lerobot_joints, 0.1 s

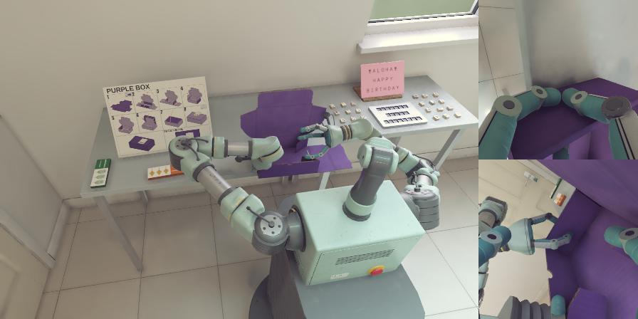R joints 52 43 -45 108 -75 57 -64, 477 -36 910, 5 98 -17, 0 -17 -99, 109, tips 0 -63 147, 54 30 146, -54 31 147. L joints 100 40 -96 138 -154 112 91, 461 161 837, 55 5 -84, 73 47 50, 19, tips 0 14 147, 9 0 144, -27 -11 144. Torso joints 186. Base. Camera -358 354 1724, 69 -10 -72, -16 -99 -2
{"right_j1.pos": 51.7, "right_j2.pos": 42.9, "right_j3.pos": -44.8, "right_j4.pos": 108.5, "right_j5.pos": -75.0, "right_j6.pos": 56.9, "right_j7.pos": -63.6, "right_grip.pos": 77, "right_thumb_x.pos": 0.0, "right_thumb_y.pos": -62.9, "right_thumb_z.pos": 147.0, "right_index_x.pos": 53.9, "right_index_y.pos": 30.4, "right_index_z.pos": 146.3, "right_middle_x.pos": -54.3, "right_middle_y.pos": 31.5, "right_middle_z.pos": 146.7, "left_j1.pos": 100.2, "left_j2.pos": 39.8, "left_j3.pos": -96.5, "left_j4.pos": 137.9, "left_j5.pos": -153.9, "left_j6.pos": 112.4, "left_j7.pos": 90.6, "left_grip.pos": 13, "left_thumb_x.pos": 0.0, "left_thumb_y.pos": 13.8, "left_thumb_z.pos": 146.6, "left_index_x.pos": 9.3, "left_index_y.pos": -0.4, "left_index_z.pos": 144.2, "left_middle_x.pos": -27.1, "left_middle_y.pos": -10.9, "left_middle_z.pos": 143.5, "t1.pos": 185.5, "forward.pos": 0.0, "left.pos": 0.0, "turn_left.pos": 0.0}

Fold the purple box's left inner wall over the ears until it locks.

{"right_j1.pos": 50.9, "right_j2.pos": 42.6, "right_j3.pos": -44.9, "right_j4.pos": 108.0, "right_j5.pos": -74.7, "right_j6.pos": 57.0, "right_j7.pos": -64.5, "right_grip.pos": 82, "right_thumb_x.pos": 0.0, "right_thumb_y.pos": -63.0, "right_thumb_z.pos": 147.0, "right_index_x.pos": 56.6, "right_index_y.pos": 39.1, "right_index_z.pos": 145.4, "right_middle_x.pos": -54.8, "right_middle_y.pos": 38.4, "right_middle_z.pos": 145.8, "left_j1.pos": 100.9, "left_j2.pos": 36.9, "left_j3.pos": -98.4, "left_j4.pos": 137.0, "left_j5.pos": -155.0, "left_j6.pos": 115.1, "left_j7.pos": 91.5, "left_grip.pos": 41, "left_thumb_x.pos": 0.0, "left_thumb_y.pos": 36.0, "left_thumb_z.pos": 145.6, "left_index_x.pos": 31.5, "left_index_y.pos": -18.5, "left_index_z.pos": 145.4, "left_middle_x.pos": -38.8, "left_middle_y.pos": -21.8, "left_middle_z.pos": 146.7, "t1.pos": 185.3, "forward.pos": -0.1, "left.pos": -0.1, "turn_left.pos": 0.0}
